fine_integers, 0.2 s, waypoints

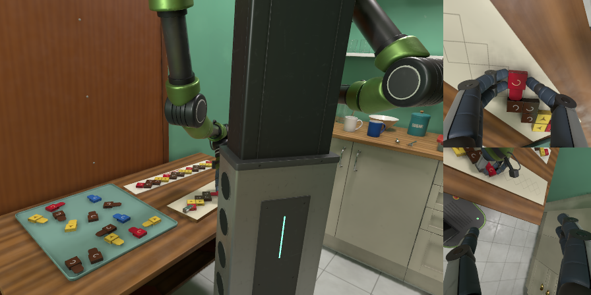R 202 -179 244, 56 0 -83, 72 -49 48, 126, tips 0 -75 146, 12 74 147, -12 74 147. L 331 -20 33, 0 0 -100, -99 15 0, 28, tips 0 23 146, 12 -22 147, -12 -22 147. Base. Camera -675 320 570, 90 -30 -31, -30 -95 5
20242,-17919,24361,23807,13867,7301,12610,0,-7486,14559,1151,7369,14672,-1152,7369,14672,33141,-1981,3293,20468,-23804,-68,2834,0,2328,14553,1151,-2219,14661,-1152,-2213,14657,0,0,0

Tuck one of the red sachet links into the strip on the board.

20236,-17891,24366,23739,13841,7432,12610,0,-7483,14560,1151,7361,14675,-1152,7361,14675,33425,-182,3266,20805,-23602,-96,1394,0,1885,14448,1151,-1903,14579,-1152,-1904,14582,3,42,-4
